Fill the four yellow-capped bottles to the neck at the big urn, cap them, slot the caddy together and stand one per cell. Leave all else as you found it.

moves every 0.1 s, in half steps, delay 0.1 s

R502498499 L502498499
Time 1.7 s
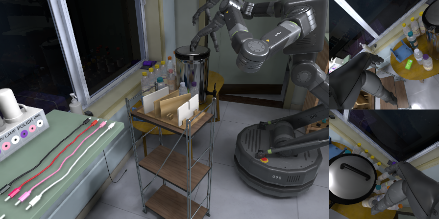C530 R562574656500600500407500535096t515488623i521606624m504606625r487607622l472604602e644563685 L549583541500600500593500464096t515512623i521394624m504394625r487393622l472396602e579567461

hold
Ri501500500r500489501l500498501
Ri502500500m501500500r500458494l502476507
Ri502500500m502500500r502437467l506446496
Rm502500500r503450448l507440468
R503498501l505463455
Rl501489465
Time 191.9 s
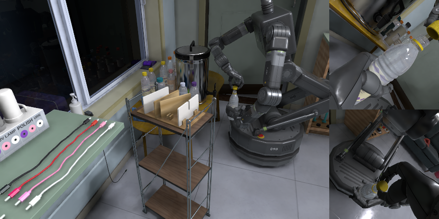C530 R613672613500600501599500488023t514528624i524566625m506567625r490543556l478542551e593620688 L617712622547501588588503453029t517481624i524428628m504448617r487444619l472412609e637650533

hold
Rt503518495i498490497
hold
hold
R503504501 L502496499496500502500
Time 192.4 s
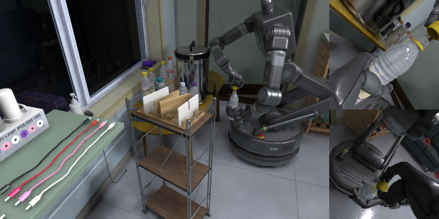C530 R613672613500600501599500488024t515528624i523566625m506567625r490543556l478542551e593620688 L617712622547501588588503453029t517481624i524428628m504448617r487444619l472412609e637650533

R503508501500498500500
R504512500 L502496499496500502500
R504512500498498501500
R503512501
R501512502
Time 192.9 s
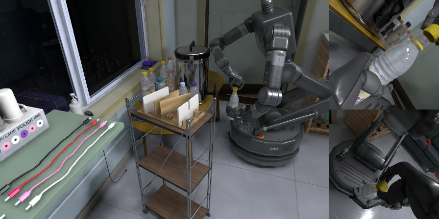C530 R614674613500600500599500489024t515528624i523566625m506567625r490543556l478542551e594621688 L617712621547502588588503453029t517481624i524428628m504448617r487444619l472412609e637650532

R501510502
R503510501
hold
hold
R501500502
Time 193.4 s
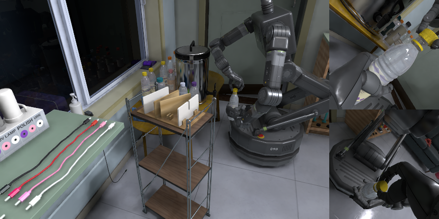C530 R614677613500600500599500489024t515528624i523565625m506566625r490543556l478542551e594622688 L617712621547502588588503453029t516481624i524428628m504448617r487444619l472412609e637650532

Re497494499
hold
hold
hold
R501496502 L500496500496498502500
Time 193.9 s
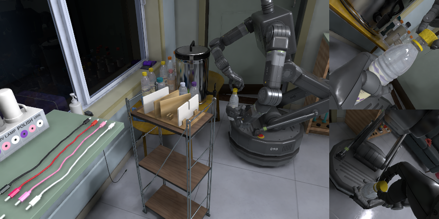C530 R614677613500600500599500489024t515528624i523565625m506566625r490543556l478542551e594621688 L617712621547502588588503453029t515481624i524428628m504448617r487444619l472412609e637650533

R501492502 L501496497
hold
R500498500
R500504500 L500498500
R502506499
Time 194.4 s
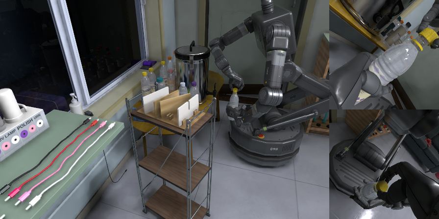C530 R613676613500600500599500489024t515528624i523566625m506566625r490543556l478542551e594621688 L617711621546503589589503454029t516481624i524428628m504448617r487444619l472412609e637649532

R503504501t501518495
hold
hold
R501502502
R501504502
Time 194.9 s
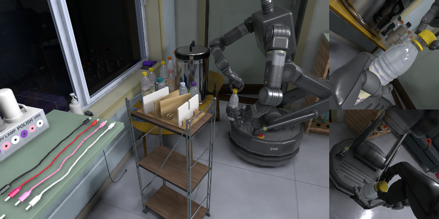C530 R614677613500600500599500489024t515528624i523565625m506566625r490543556l478542551e594622688 L617712621546503589589503454029t516481624i524428628m504448617r487444619l472412609e637649532

R501506502
R503504501500504500500 L501496502498498501500
R502502499500532500500 L499496503498486501500
R501500502500564500500 L497496504500470500500
R501500502500596500500 L495496503498462501500
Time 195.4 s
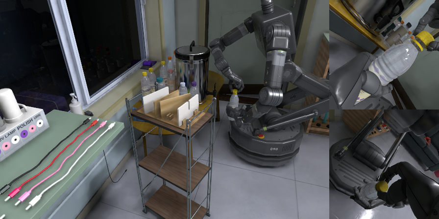C530 R614679613500600500599500483023t514527624i523565625m506566624r490543556l478542551e595623689 L617712621543503590590503456029t515481624i524428628m504448617r487444619l472411609e638650532

R501502502500612500500 L495496503498460501500
R501500502498620501500 L494496501498460501500
R501502502498622501500 L495496503498460501500
R501500502498624501500 L494496501496460502500
R503500501500624500500 L496496500498460501500
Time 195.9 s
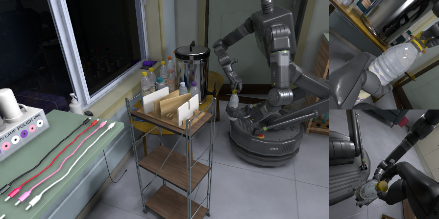C530 R613679613500600500548500412023t514527624i523565625m506566624r490543556l478542551e606630710 L614712622512502599599503487029t515481624i524428628m504448617r487444619l472412609e653651534

R503500501500624500500t504519495m500493498 L495496498498458501500
R501500502501624502500 L495496498498458501500
R500500500501624502500 L495496498498460501500
R500500500501622502500 L495496498498460501500
R501502502501612502500 L496496497498460501500
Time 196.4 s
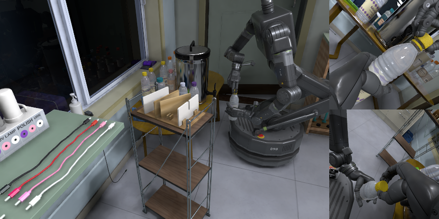C530 R614679613501600500451500413023t515527624i523565625m506566625r490543556l478542551e632648711 L611711622479502598598504521029t515481624i524428628m504448617r487444619l472412609e668653542

R501500502501596502500e586546423 L496496497500458500500
R501500502501560502500 L496496497499460498500
L494496497499460498500
L495498496497460499500
L496498497498462501500
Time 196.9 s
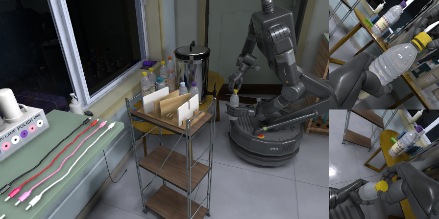C530 R614679613500600499408499460023t515527624i523565625m506566625r490543556l478542551e649657697 L609711620448502585585504552029t515481624i524428628m504448616r487444619l472412609e679653554

L499498498500476500500
hold
L499496498499498498500
L500496500
hold
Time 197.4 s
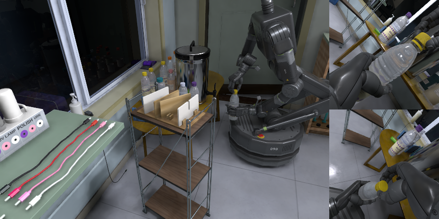C530 R614679613500600500408500460023t515528624i523565625m506566625r490543556l478542551e649657697 L608712619434502575575504566029t515481624i524428628m504448616r487444619l472412609e682653563

hold
Rt501510498i499495499m500496499
R498500501500494500500t500501500i500499500m500499500 L500498500500502500500
R498500501500468500500t500499500i500501500m500501500 L501498502500514500500
R498500501500436500500t500499500i500502500m500502500 L502496504499528498500
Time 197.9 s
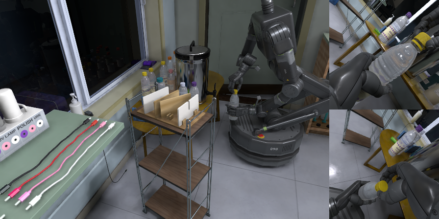C530 R614679613500600500408500460024t515527624i523566625m506566625r490543556l478542551e649657697 L608711619433502575575504566029t515481624i524428628m504448616r487444619l472412609e682653563

R500500500500406500500t499499500i500502500m500503500e411452576 L505496504499538498500
R500500500500386500500t499498500i500502500m500503500 L505496504499542498500
R501498502499378498500t500497500i500503500 L506498503497540499500
R501496502499378498500 L506496503497540499500
R498496501499378498500t500498500m500501500r500500503l500499501 L508496502499540498500
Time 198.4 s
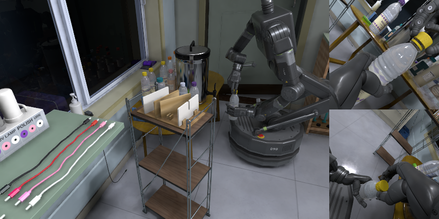C530 R614680613499600501462501408032t515523625i523570625m506570625r490543556l478542551e629646712 L609711621457502590590504542029t515481624i524428628m504448616r487444619l472412609e676653550

R500496500499378498500m500501500r500499504l500498505 L505496502499540498500
R497494499499376498500i500501500m500501500r500498507l500499504 L507498501497540499500
R500494500499376498500r500499504l501499506e417442433 L505498502497540499500
R500496500499376498500r500500503 L507496501498540501500
R504496498498378496500r500500502l501499504 L507496501498540501500
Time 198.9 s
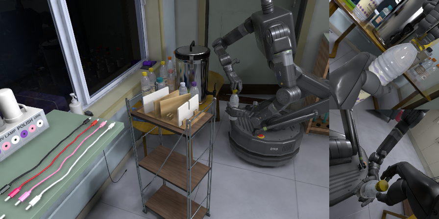C530 R613680614499600501550501414035t515522625i523571625m506571625r490541562l478540555e602626707 L612711622486503599599504513029t515481624i524428628m504448616r487444619l472412609e664652538

R501496497499390498500l500500502 L507496501497540499500
R502496499499410498500r500499502 L507498501497540499500
R503496501500444500500 L507498501497540499500
R503496501500476500500 L506496499498540501500
Rr500499501 L506496499498540501500
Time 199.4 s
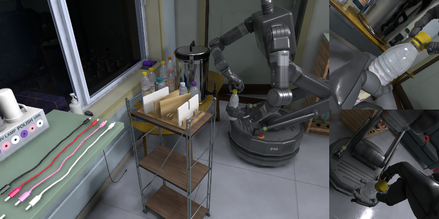C530 R613679613500600500599500484035t515522625i523572625m506572625r490541565l479539559e594621688 L615711622520503598598504480029t515481624i524428628m504448616r487444619l472412610e649651532

L506496499498538501500
L504498498497526499500
L502496499
hold
hold
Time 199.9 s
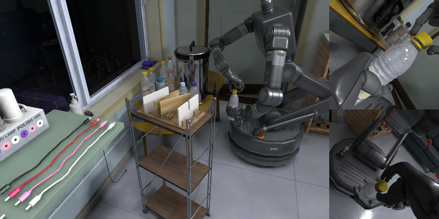C530 R614679613500600500599500490035t515522625i523572625m506572625r490540566l479539559e593621687 L617711621546503588588503453029t515481624i524428628m504448616r487444619l472412610e637649532

hold
Rt500506500i500495500m500495500
Ri500489500m500490500
Rt500506500m500493500
Rt500500499i501500500m500495500
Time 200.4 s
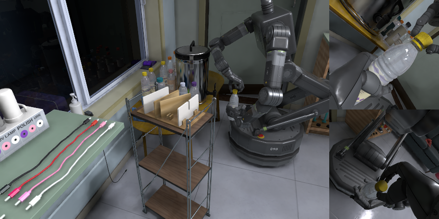C530 R614679613500600500599500490027t515525625i523567625m506567625r490540566l479539559e593621687 L617711621546503589588503454029t515481624i524428628m504448616r487444619l472412609e637649532

Rt501508498i500499499m500500499
Rt501515496i499495498m500497498r500500498l500500498
Rt502519495i499491497m500494497r500500497l501500497
Rt501514497i499492498m500494498r500500497
R501498502500518500500r500500497l501501497 L500498500498492501500
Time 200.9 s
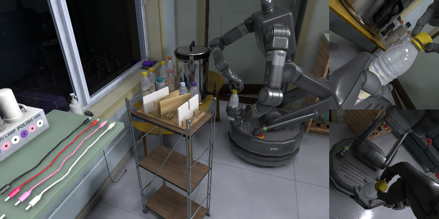C530 R614679613500600500599500490024t515527624i524566625m506565625r490540564l479539558e593621687 L617711621546503589589503454029t515481624i524428628m504448616r487444619l472412610e637649532

R501498502500548500500t502514496r500500497 L496496502498478501500
R501500502500580500500t502515496r500500497l500500498e521514573 L496496505498466501500
R501498502500604500500t503515496r500500497l500500498 L496496505498460501500
R501500502500616500500t503516496i498492498m500494498l500500498 L495496503498460501500
R503500501498622501500t504518495i498491497m499493497r500501497l500501498 L494496501500458500500
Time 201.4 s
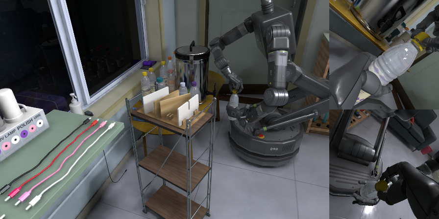C530 R613679613500600500585500447024t514527624i524566625m506565625r491540560l479540554e597623699 L616711622529503596596504471029t515481624i524428628m504448616r487444619l472412609e646650532

R503500501498622501500t504519495i498490497m499492497l500501498 L494496501500460500500
R504500500498624501500 L496496500498460501500
R503498501500624500500r499501499l500501499 L493496499498460501500
R503500501500624500500 L495498498498460501500e554506533
R500500500501624502500 L493498499500460500500
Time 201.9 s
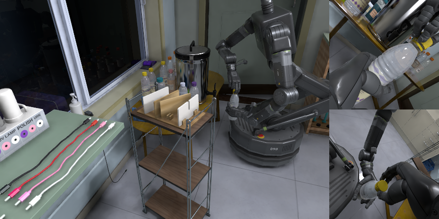C530 R614679613500600500498500400023t514527624i523566625m506564625r490541557l479541551e615635715 L613711622495503600600504504029t515482624i524428628m504448616r487444619l472411609e661652537

R502500499501624502500r500502499 L495498498499460498500
R502498499501618502500 L496496500499460498500
R501498502501604502500 L495498498497460499500
R501498502501576502500 L495498498498460501500
R502500499503542501500 L496498497499460498500
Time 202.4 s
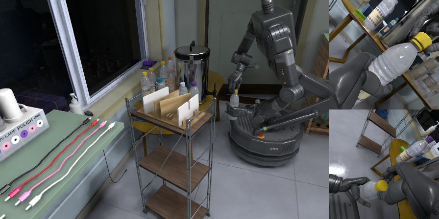C530 R614679613500600499417500445023t514527624i523566625m506564625r490543556l478542551e643654703 L610711621463502593593505537029t515482624i524428628m504448616r487444619l472412609e673653547

L496498497499460498500
R500498500 L496498497499460498500
L495498498500468500500
L498498501499482498500
hold
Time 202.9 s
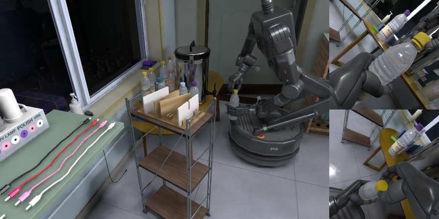C530 R614680613500600500408500461023t514527624i524566625m506564625r490543556l478542551e648657697 L608711619435502576576504564029t515482624i524428628m504448616r487444619l472412609e681653561

hold
hold
hold
hold
R499498498t505519495 L498498501
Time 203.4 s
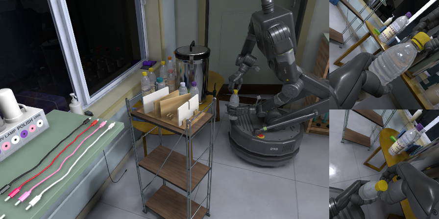C530 R614680613500600500408500461023t514527624i524566625m506564625r490543556l478542551e648657697 L607711619433502575575504567029t515482624i524428628m504448616r487444619l472412609e682653562

hold
hold
hold
R500498500498498501500t502510498i499494499m500496499
R500498500498492501500t499500500i500499500m500500501
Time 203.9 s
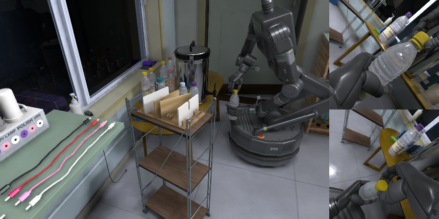C530 R614680613500600500408500461023t515527624i524566625m506564625r490543556l478542551e648657697 L607711619434502575575504566029t516482624i524428628m504448616r487444619l472412610e681653562

R500498500500466500500t500499500i500501500m500501500
R500498500500436500500t500499500i500501500m500501500e439470555
R498500501500406500500t500499499i500502499m500502499 Lt501492500i500502500
R499500503500388500500t500498500i500503500m500503500
R501498502500378500500t500496500i500504500m500506500r500499504l500498502
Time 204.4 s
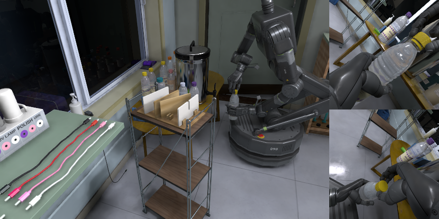C530 R614680613500600500423500436028t515524625i524568626m506566626r490543556l478542551e638652706 L607711619433502575575504566029t516482624i524428628m504448616r487444619l472412610e681653562

R501498502499378498500t500497500l501497503
R498498501499378498500t500499500m501503500r500497504l500498505
R498498501499378498500r500499505
R498496501499378498500r500499505l500500503
R500498500499376498500r500500504
